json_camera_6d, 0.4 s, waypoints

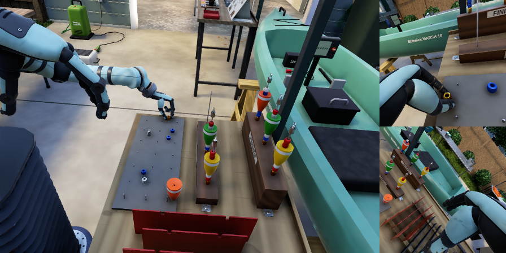R -153 -23 280, -8 77 63, 99 -3 16, 81, tips 13 -10 103, 18 89 104, 3 90 105. L -85 -40 992, 17 96 22, -88 25 -41, 4, tips 13 -27 105, 13 -49 105, 6 -37 61. Base. Camera 616, 7 -77 -63
{"right": {"position": [-0.153, -0.023, 0.280], "rotation": [-0.140, -0.635, 0.760, 0.987, -0.031, 0.156], "gripper": 0.081, "thumb": [0.013, -0.010, 0.103], "index": [0.018, 0.089, 0.104], "middle": [0.003, 0.090, 0.105]}, "left": {"position": [-0.085, -0.040, 0.992], "rotation": [0.443, 0.121, -0.888, -0.880, 0.247, -0.406], "gripper": 0.004, "thumb": [0.013, -0.027, 0.105], "index": [0.013, -0.049, 0.105], "middle": [0.006, -0.037, 0.061]}, "base": [0.000, 0.000, 0.000]}

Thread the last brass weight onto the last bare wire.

{"right": {"position": [-0.153, -0.023, 0.280], "rotation": [-0.140, -0.635, 0.760, 0.987, -0.031, 0.156], "gripper": 0.081, "thumb": [0.013, -0.010, 0.103], "index": [0.018, 0.089, 0.104], "middle": [0.003, 0.090, 0.105]}, "left": {"position": [-0.085, -0.043, 0.989], "rotation": [0.443, 0.120, -0.888, -0.880, 0.247, -0.406], "gripper": 0.000, "thumb": [0.014, -0.039, 0.101], "index": [0.014, -0.038, 0.101], "middle": [0.006, -0.037, 0.057]}, "base": [0.000, 0.000, 0.000]}
